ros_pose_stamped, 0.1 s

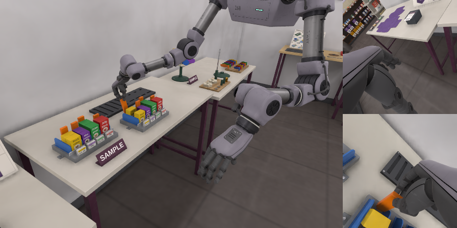R 549 -360 139, -18 12 -98, 49 -85 -19, 6, tips 15 36 124, 21 57 125, 5 56 125, -12 43 56, -28 40 51. L 487 386 220, 0 0 -100, -100 0 0, 96, tips 15 12 123, 26 -105 124, 5 -106 125, -16 -106 122, -40 -102 103. Base. Camera 863 748 660, -44 -76 -47, -88 48 4
right_pose: {position: {x: 0.5495, y: -0.3604, z: 0.1392}, orientation: {x: -0.959, y: -0.263, z: 0.073, w: 0.081}}
right_gripper: {position: 0.0057}
right_thumb: {thumb_x: 0.0148, thumb_y: 0.0360, thumb_z: 0.1236}
right_index: {index_x: 0.0213, index_y: 0.0570, index_z: 0.1250}
right_middle: {middle_x: 0.0050, middle_y: 0.0563, middle_z: 0.1248}
right_ring: {ring_x: -0.0118, ring_y: 0.0428, ring_z: 0.0557}
right_little: {little_x: -0.0277, little_y: 0.0401, little_z: 0.0508}
left_pose: {position: {x: 0.4871, y: 0.3861, z: 0.2196}, orientation: {x: 0.707, y: -0.707, z: 0.000, w: 0.000}}
left_gripper: {position: 0.0960}
left_thumb: {thumb_x: 0.0150, thumb_y: 0.0120, thumb_z: 0.1231}
left_index: {index_x: 0.0259, index_y: -0.1054, index_z: 0.1244}
left_middle: {middle_x: 0.0050, middle_y: -0.1062, middle_z: 0.1253}
left_ring: {ring_x: -0.0161, ring_y: -0.1063, ring_z: 0.1217}
left_little: {little_x: -0.0397, little_y: -0.1020, little_z: 0.1032}
base: {forward: 0.0000, left: 0.0000, turn_left: 0.000}

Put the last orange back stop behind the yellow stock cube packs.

right_pose: {position: {x: 0.5441, y: -0.3477, z: 0.1333}, orientation: {x: -0.958, y: -0.261, z: 0.073, w: 0.090}}
right_gripper: {position: 0.0000}
right_thumb: {thumb_x: 0.0189, thumb_y: 0.0676, thumb_z: 0.1076}
right_index: {index_x: 0.0203, index_y: 0.0399, index_z: 0.1171}
right_middle: {middle_x: 0.0050, middle_y: 0.0402, middle_z: 0.1159}
right_ring: {ring_x: -0.0117, ring_y: 0.0428, ring_z: 0.0556}
right_little: {little_x: -0.0273, little_y: 0.0394, little_z: 0.0514}
left_pose: {position: {x: 0.4871, y: 0.3862, z: 0.2197}, orientation: {x: 0.707, y: -0.707, z: 0.000, w: 0.000}}
base: {forward: -0.0001, left: -0.0001, turn_left: 0.000}
